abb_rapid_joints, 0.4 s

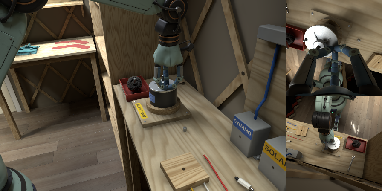R joints -9 19 79 5 70 111, 518 105 124, 0 11 -99, -24 -96 -11, 4, tips 0 -10 146, 11 3 146, -7 7 145. Torso joints 151. Base. Camera 286 -496 442, 21 85 -48, 96 -27 -6
MoveAbsJ [-8.8,19.0,78.8,4.9,69.9,111.0], vmax, fine, tool0;
g_MoveTo 4.2;
Set_thumb [0.0,-9.9,146.3];
Set_index [10.5,3.0,146.1];
Set_middle [-6.8,6.7,145.3];
Set_torso [150.6];
Set_base [0.0,0.0,0.0];

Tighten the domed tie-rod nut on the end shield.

MoveAbsJ [-8.7,19.1,78.6,5.0,70.2,115.7], vmax, fine, tool0;
g_MoveTo 0.5;
Set_thumb [1.0,3.1,139.3];
Set_index [-9.9,-1.1,135.0];
Set_middle [3.7,-8.7,136.6];
